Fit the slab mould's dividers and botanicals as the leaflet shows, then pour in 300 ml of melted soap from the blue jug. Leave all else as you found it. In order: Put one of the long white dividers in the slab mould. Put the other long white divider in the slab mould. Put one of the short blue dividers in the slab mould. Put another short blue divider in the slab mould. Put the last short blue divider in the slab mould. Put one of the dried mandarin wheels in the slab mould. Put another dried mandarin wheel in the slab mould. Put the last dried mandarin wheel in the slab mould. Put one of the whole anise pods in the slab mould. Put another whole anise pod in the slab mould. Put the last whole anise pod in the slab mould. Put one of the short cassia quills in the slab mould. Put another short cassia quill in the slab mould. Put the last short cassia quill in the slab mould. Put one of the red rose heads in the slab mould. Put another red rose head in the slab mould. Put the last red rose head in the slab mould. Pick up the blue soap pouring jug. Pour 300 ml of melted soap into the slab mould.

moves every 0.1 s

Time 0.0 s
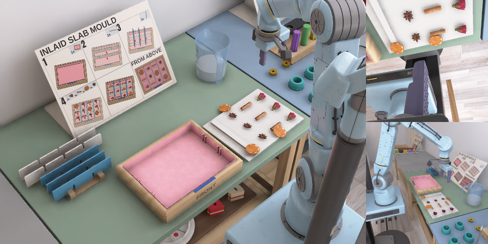C545 R560751558500600500576500565072e582663488

hold
hold
R500499500e500503498
Re500506497
Re501509496
Re501511495
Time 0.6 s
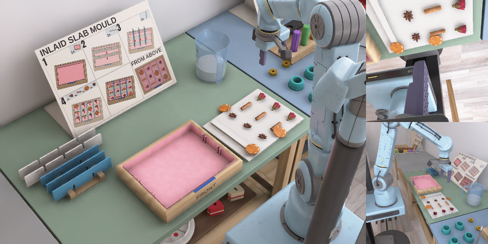C545 R560751558500600500576500565072e582666487

Re501513494
Re501515493
Re501517493
Re501518494
Re501518494
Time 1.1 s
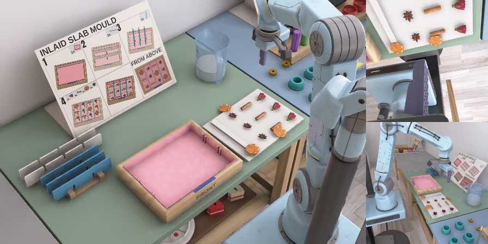C545 R560751558500600500576500565072e583674484

Re501519494
Re501519495
R500500500e500519496
Re500519496
Re500518497
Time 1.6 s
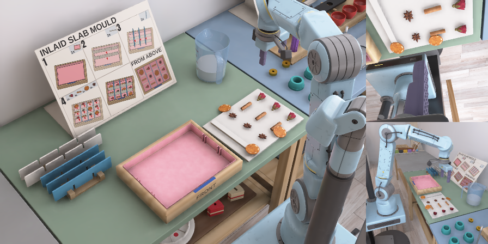C545 R560751558500600500576500565072e583685481

R500500500e501515498
Re501512499
R500501500e500510499
Re500507499
R500501500
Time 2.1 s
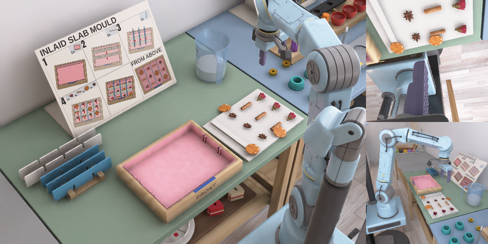C545 R560751558500600500576500565072e583691480

hold
hold
hold
B500503500
B500514500
B500528500
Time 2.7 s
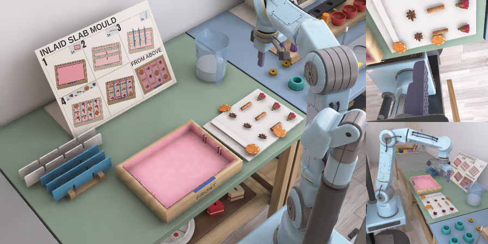C545 R557751556500600500576500565072e581691479

B500541500
B499550500
B499555500
B500557500
B500552501
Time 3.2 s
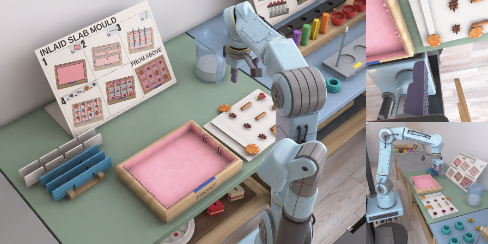C545 R535751537500600500576500565072e561691461

B499543501
B499531500
B500518499
hold
hold
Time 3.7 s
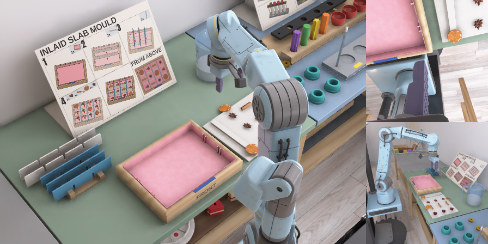C545 R527751529500600500576500565072e550691451

hold
hold
hold
R492503498500497500460
R483506496500493500460
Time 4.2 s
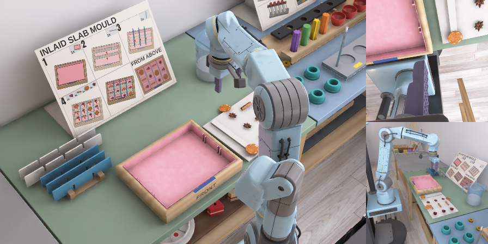C545 R525752529500600500574500567063e550691452

R471509493500487500460
R461512491500483500460
R455514490500481500471
R455515490500481500500
R456515490500481500500
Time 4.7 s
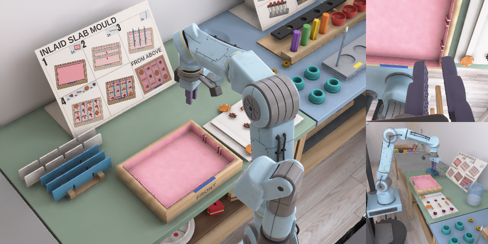C545 R503759524500600500548500588015e545692455

R456514490500481500500
R456514490500481500500
R456514490500481501500
R456514490500481501500
R456514490500481500500
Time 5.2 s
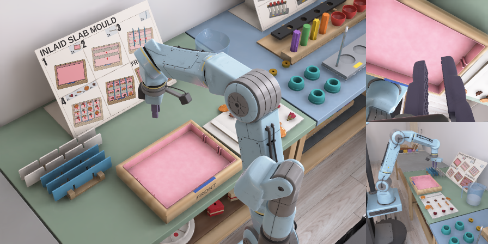C545 R478767518500600499513500599015e537696463

R456514490500481500500
R456514490500481501500
R456514490500482501500
R456515490501481500500
R456515490500481500500
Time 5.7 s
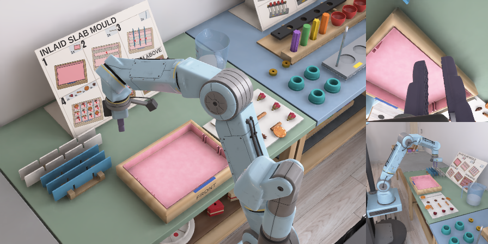C545 R454775513501600500477500597015e524703472

R455514490500481500500
R456514490500481501500
R456514489500481501500
R457515490500482500500
R458514491500482500500
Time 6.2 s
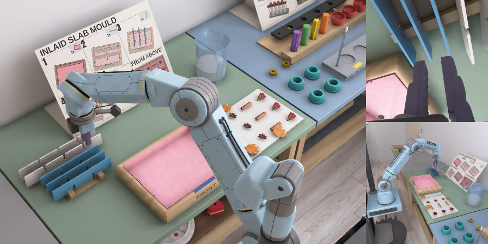C545 R430782507501600500444501583015e506714478

R467511492500486501500
R478507495500491501500
R490502498501495500500
R497501500
hold
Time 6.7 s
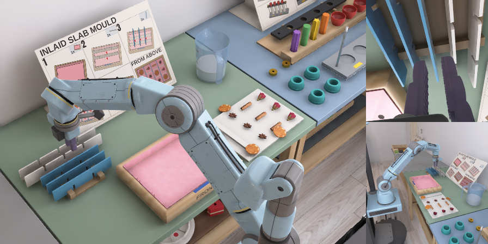C545 R421785505501600500434500575015e498721479

hold
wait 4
R501500501
hold
R500500500
hold
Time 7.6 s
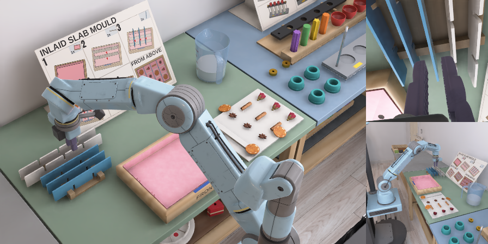C545 R422785505500600500434500575015e498721479

R496503501
R491510503
R486519505499501500500
R483526506
R485530505
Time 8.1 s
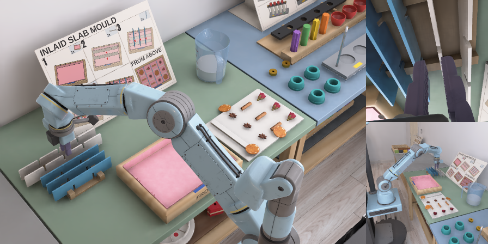C545 R415794507500600499435501576015e492728481

R491531502e492516509
R497523502
R498513504
R497506503
hold
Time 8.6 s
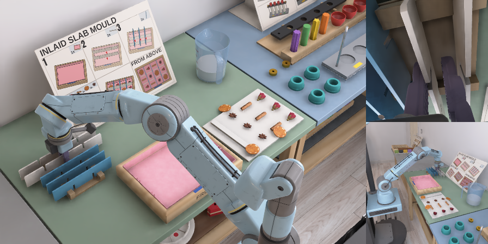C545 R413803509500600499435501576015e489734484

hold
R500499500501500501485
hold
R500500500500500500500
hold
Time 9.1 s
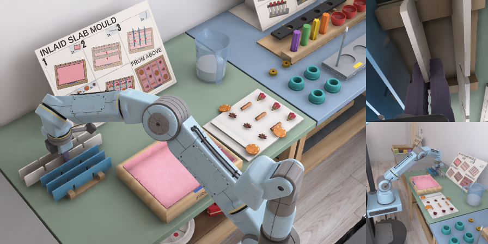C545 R413803509500600500435500576003e489733484

hold
hold
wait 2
R500492500
R500481500
R500468500
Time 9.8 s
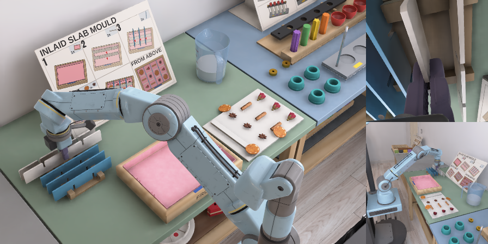C545 R413797509500600500435500576003e489732483

R503461499
R515463498
R528471496500500499500
R541483494
R549495492501500499500
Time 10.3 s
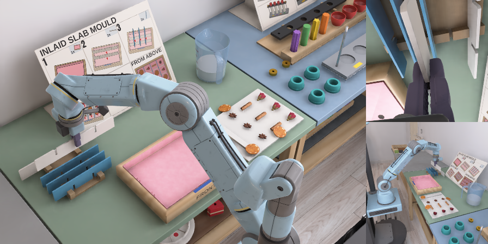C545 R427783507500600501435500576003e500719480

R553500493
R553500492500500499500
R554499492500500498500
R554499492501500498500
R554500492
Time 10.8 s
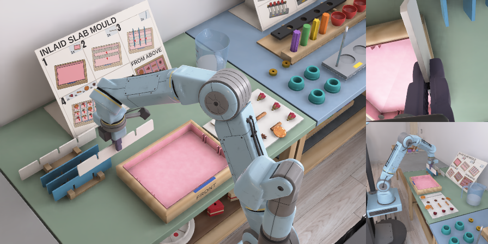C545 R457783502502600502435500576003e523703472

R553500492501500499500
R554500492
R552500492500500499500
R552500492500500498500
R553500492501500498500
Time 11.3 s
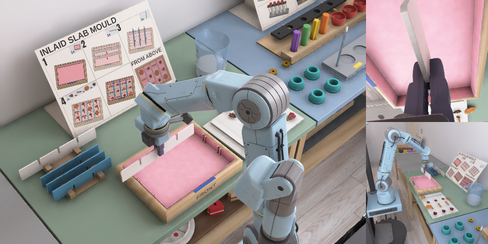C545 R484783498504600503435500576003e540693455

R551502493
R548506493501499499500
R531512495
R515515498500500499500
R505510500
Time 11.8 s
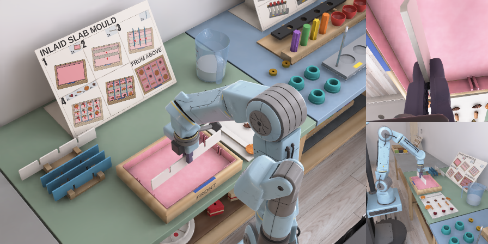C545 R504788495505600504434500575003e547690444

R501503500
hold
hold
R499504500
R497509501500501500500
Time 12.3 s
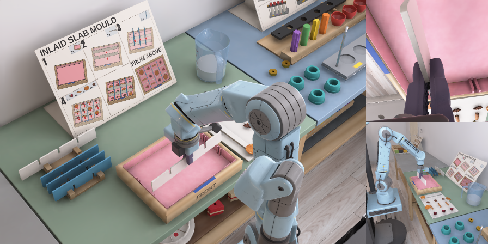C545 R504790495505600505435500576003e546690445

R498512501
R499512500
R499509498
R498506498500500501500
R499506499498500502500
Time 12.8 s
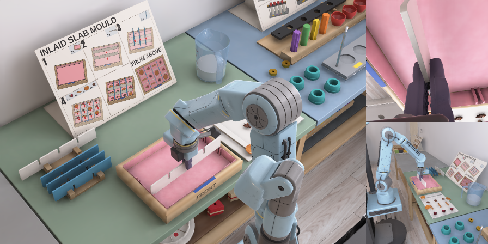C545 R503794495504600504435500576003e545691449

R499508500497500503500
R499510500498500503500
R499512499499500502500
R499513499499500502500
R499511499499500501510
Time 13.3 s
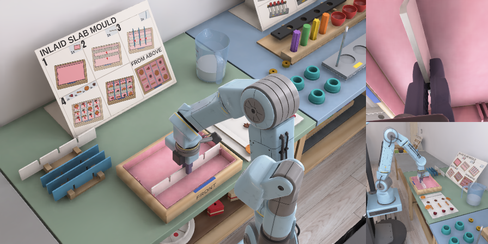C545 R503800496500600501435500576003e545692454

R499506499
hold
hold
hold
hold
R502495498
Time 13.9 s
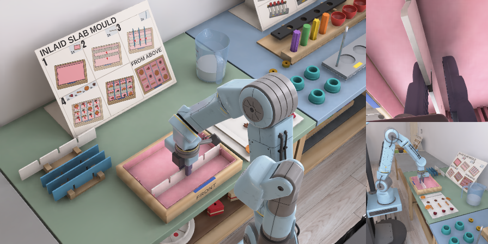C545 R503801495500600500435500576016e544692455

R503488496
R500473497
R494462501
R477467505
R459481509
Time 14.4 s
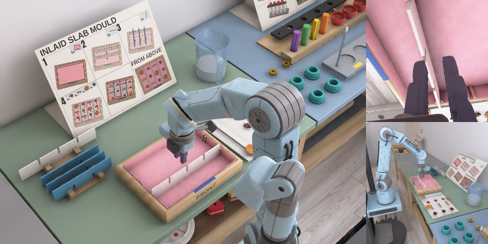C545 R497787496500600501435500576016e546690446

R448492512
R446498511e481513541
R445501511
R447500511
R446500511
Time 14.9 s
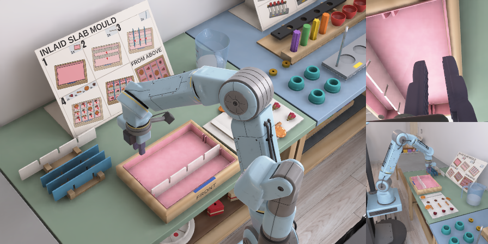C545 R467785502501600500435500576016e534697466

R447501512
R447500512500500501500
R445500511
R446500511
R446501511
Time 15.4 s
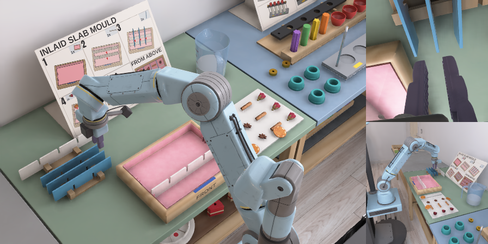C545 R438786508500600500435500576016e513711479

R448500511
R450500510
R461501508
R475500506
R487500503
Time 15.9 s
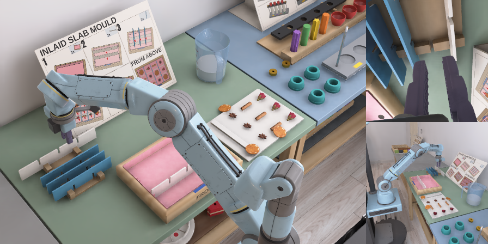C545 R417786513500600500435500576016e493728482

hold
hold
hold
R494506501
R487513503
R483523503
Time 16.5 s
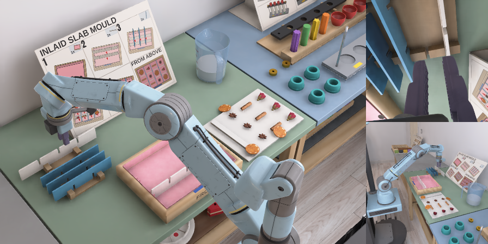C545 R414788513500600500435500576016e489732482

R483528502
R489529502
R495527501
R498518503
R497509503
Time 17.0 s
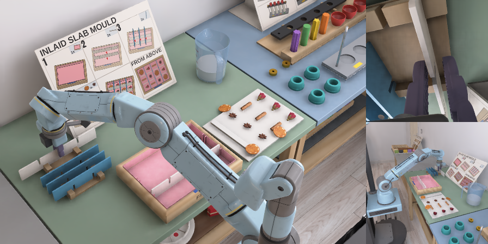C545 R409802514500600500435500576016e484740484

R498502502
hold
hold
R500500500500500500484
hold
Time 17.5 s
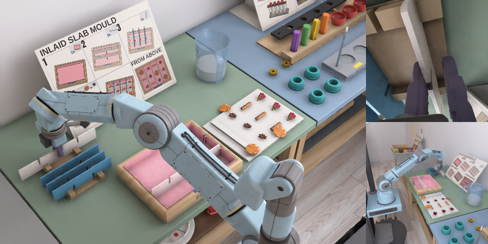C545 R408803515500600500435500576015e483741484

hold
hold
hold
hold
R500492500
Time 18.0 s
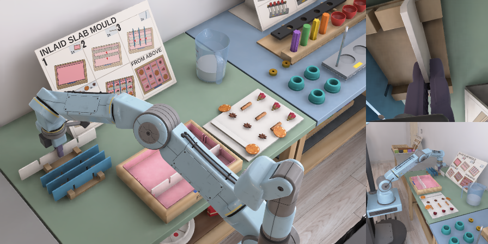C545 R408803515500600500435500576003e483741484

R500482500
R500471500
R502463500
R511463499
R521469498
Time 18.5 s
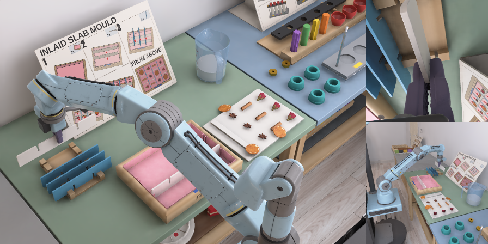C545 R411786515500600500435500576003e485736481

R532482498500500499500
R540493497
R545499496501500499500e542465501
R548499496501500499500e543467499
R549500496
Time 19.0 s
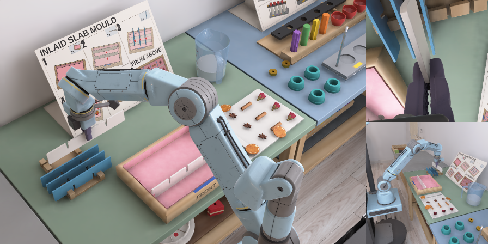C545 R434783513501600501435500576003e505717481

R551500496500500499500
R551500496501500498500
R550499496
R552499496
R550500496501500499500
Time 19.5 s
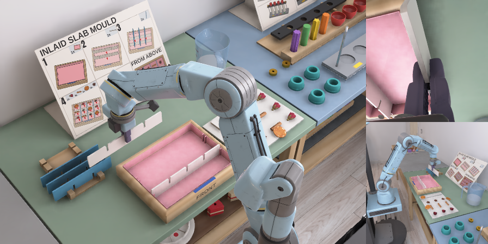C545 R463783511503600503435500576003e526703474

R551500496
R551499496500500498500
R549502497500500498500
R547505496501500499500
R536509497
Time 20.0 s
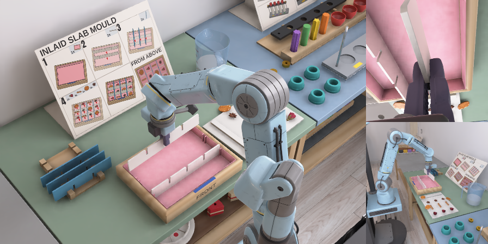C545 R490784508505600504435500576003e541694461

R519514498
R506513500
hold
hold
R500500500
R500505500
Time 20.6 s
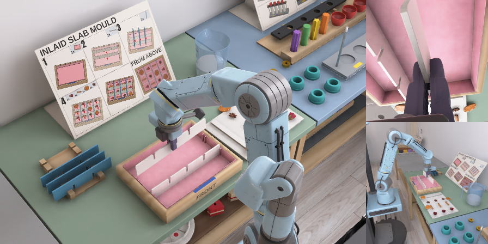C545 R493788508505600504435500576003e542694460

R500510499
R500512499
R500511500
R499510500
R498507498
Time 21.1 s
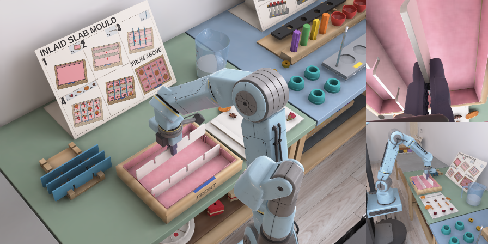C545 R493794508505600504435500576003e541695463

R499506499498500502500
R499507500497500503500
R499509500498500503500
R500512499499500502500
R500513499499500501500
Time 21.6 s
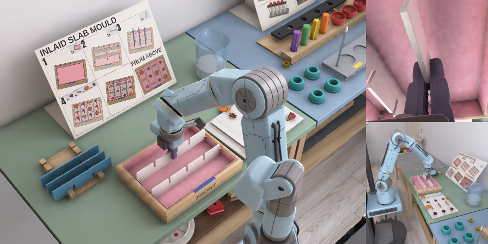C545 R493799508501600501435500576003e541696466

R500511499499500501510
R500506499
R500502500
hold
hold
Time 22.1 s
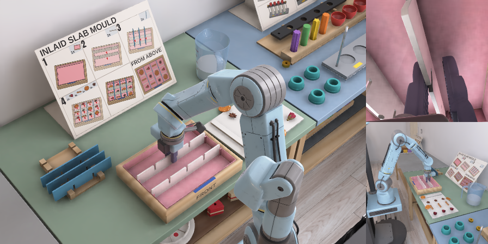C545 R493802508500600500435500576016e541697468

hold
R501496498
R503490497
R502477497
R497467499
R483468498
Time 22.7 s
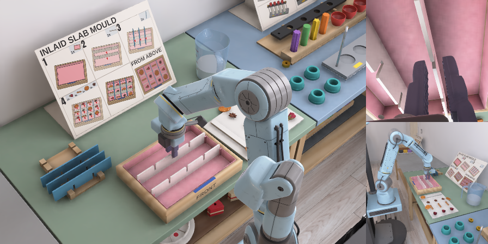C545 R493793507500600500435500576016e543694462

R468475497
R457486496
R452496496
R450500496
R450500495
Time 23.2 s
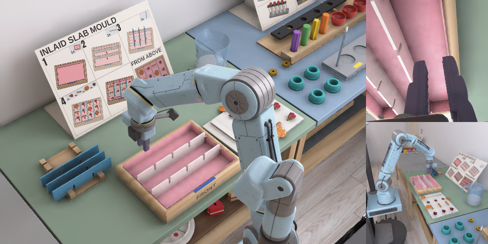C545 R470785505500600500435500576016e533698468

R451500495
R451501495
R451500496
R450500496
R452500495
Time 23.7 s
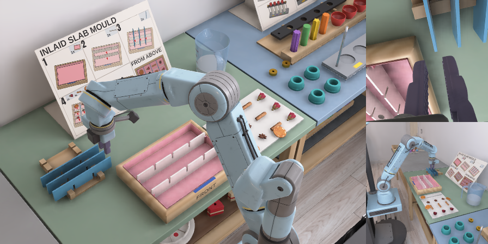C545 R446785502500600500435500576016e515708475

R455500495
R466500497
R478501498
R490500499
hold
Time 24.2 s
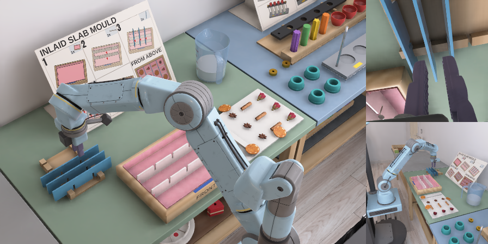C545 R427786500500600500435500576016e503716477

hold
hold
R494506501
R487513502
R483523502499500500500
